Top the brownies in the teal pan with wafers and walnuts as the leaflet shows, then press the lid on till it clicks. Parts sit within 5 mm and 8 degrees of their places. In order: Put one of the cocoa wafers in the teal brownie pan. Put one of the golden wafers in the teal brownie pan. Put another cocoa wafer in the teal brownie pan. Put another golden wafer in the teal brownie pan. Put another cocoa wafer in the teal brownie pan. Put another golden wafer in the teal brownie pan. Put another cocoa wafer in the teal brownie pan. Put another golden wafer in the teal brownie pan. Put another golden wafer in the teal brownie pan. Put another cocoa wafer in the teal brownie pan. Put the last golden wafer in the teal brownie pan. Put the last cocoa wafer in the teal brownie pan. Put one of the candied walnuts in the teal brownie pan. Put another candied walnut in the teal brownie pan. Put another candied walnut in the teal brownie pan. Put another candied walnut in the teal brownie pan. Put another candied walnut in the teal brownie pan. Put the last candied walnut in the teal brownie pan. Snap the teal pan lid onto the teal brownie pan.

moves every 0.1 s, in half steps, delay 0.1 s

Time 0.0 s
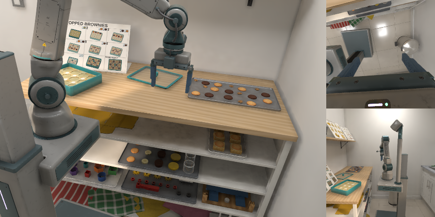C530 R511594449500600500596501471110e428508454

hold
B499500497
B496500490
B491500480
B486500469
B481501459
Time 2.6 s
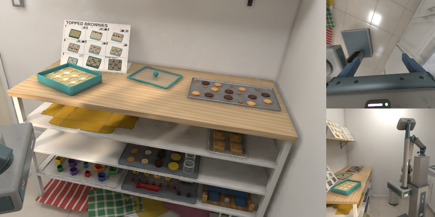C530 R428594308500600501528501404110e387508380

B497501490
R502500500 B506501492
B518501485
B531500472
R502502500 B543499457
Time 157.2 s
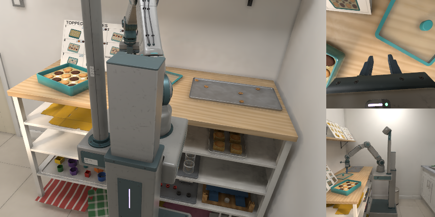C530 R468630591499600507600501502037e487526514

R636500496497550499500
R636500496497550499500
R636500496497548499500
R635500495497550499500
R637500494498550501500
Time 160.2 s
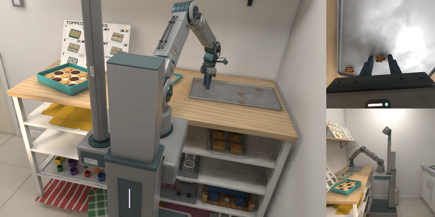C530 R571654587500600500519500402037e526547531

hold
hold
R500500500500500500484
R500500500
hold
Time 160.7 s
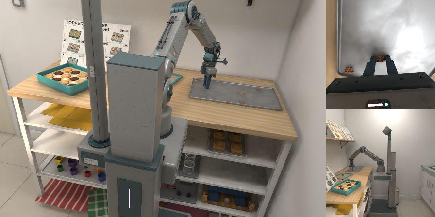C530 R571654587500600500519500402026e524547531

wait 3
R500480500
R496458500500498500500
R482436501502488499500
R463426500499474498500
R433426499499458498500
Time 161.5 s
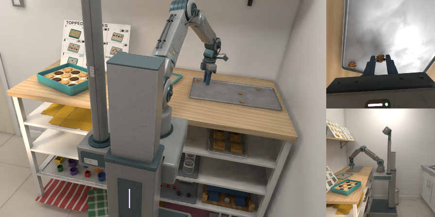C530 R569645587500600501525501403026e521541527

R406436500498444501500
R386452498498434501500
R380466499498426501500
R375478499500422500500
R374486500500422500500
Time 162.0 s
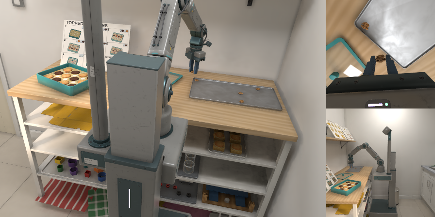C530 R543632587500600500572500430026e510528518

R373492499498424501500
R373494499498424501500
R374498500500424500500
R374500498500422500500
R374500498500422500500
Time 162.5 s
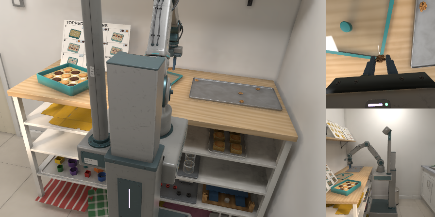C530 R514630586501600500599499485026e503525514

R373500499498424501500
R373500499498424501500
R373502499500424500500
R374500498501422502500
R374500498501422502500
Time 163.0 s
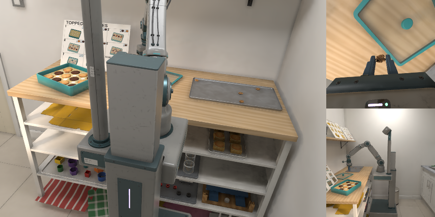C530 R479631586501600500582499557026e493525514

R375500499500424500500
R373502499500424500500
R373500499500424500500
R374502498500424500500
R374502498500422500500
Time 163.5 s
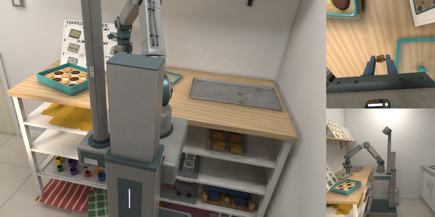C530 R450631585501600500534500594026e486529518

R373502499501422502500
R374502500501424502500
R375502499501424502500
R374506498500422500500
R376508497500424500500
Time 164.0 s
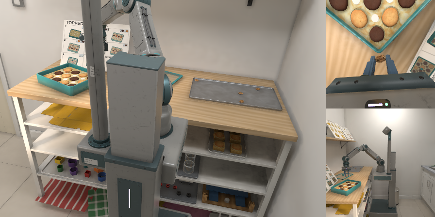C530 R415631585500600500461500592026e471543528

R383514497500430500500
R396518499501438502500
R417526499501450502500
R435530498501464502500
R459532500500480500500
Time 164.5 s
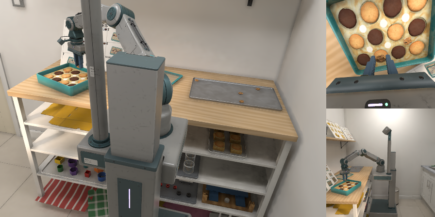C530 R390635585500600500420500560026e457557531

R479530500
R496520500
hold
hold
R500498500
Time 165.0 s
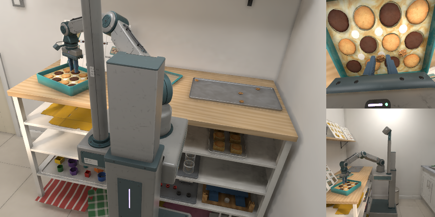C530 R385641585500600500415500553026e452564532

R500500500
R499510503500496500500
R500522504501494502500
R500526504
R501520502
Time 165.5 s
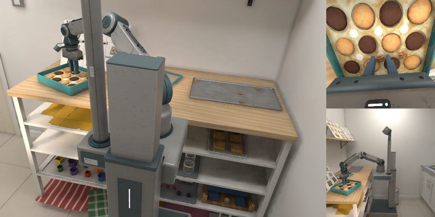C530 R384643585500600500414500551026e452565533

R500512500
R500510500
hold
R500502500500500500514
R500500500500500500505
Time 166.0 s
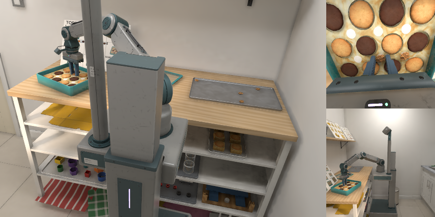C530 R384646585500600500414500551026e452566533

hold
hold
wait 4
R500476500
R504454500
R530436499
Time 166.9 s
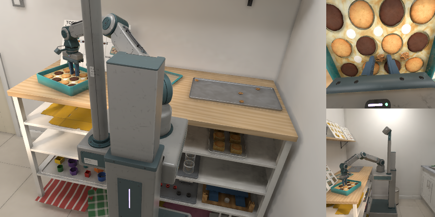C530 R384645585500600500414500551031e452566533

R562434499500502500500
R598446502500510500500
R620464501498520501503
R633480500497532502500
R638486500495542503500
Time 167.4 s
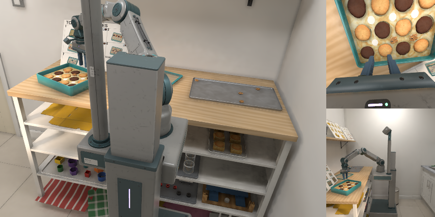C530 R402632585500600500418499557034e466549531

R638492500495552503500
R636496501495558503500
R636498501496560505500
R636498501496560505500
R639498502496560505500
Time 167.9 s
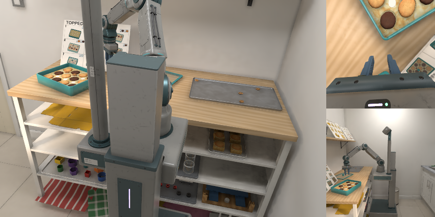C530 R437630586495600498451499587034e488534524

R637498503498560505500
R637500503498560505500
R637498503498560505500
R637500503500560504500
R637500503500560504500
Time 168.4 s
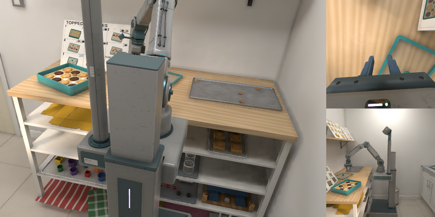C530 R471630586490599500502500600034e504526516

R637498503501560506500
R638498504501560506500
R637500503502560503500
R638500504504560502500
R638500504505558504500
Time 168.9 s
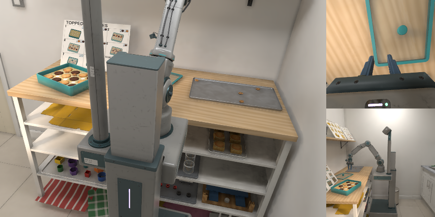C530 R510630587487599509557500582034e517523509

R640500503505558504500
R640500503504560502500
R640500503504560502500
R640500503505560502500
R642500502505560502500
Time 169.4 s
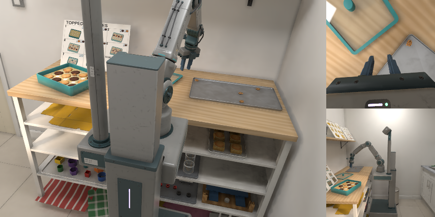C530 R541630588491598518589500546034e525525507

R642500502505560502500
R642500502507560501500
R642500502506560499500
R641500501506560499500
R642500502505560497500
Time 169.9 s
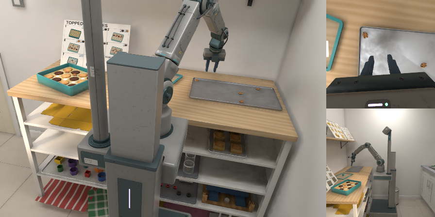C530 R581629589503597526599500490034e537533511

R642502500505560497500
R641504501507560496500
R641508501507560496500
R641516498506560494500
R640524499504558495500
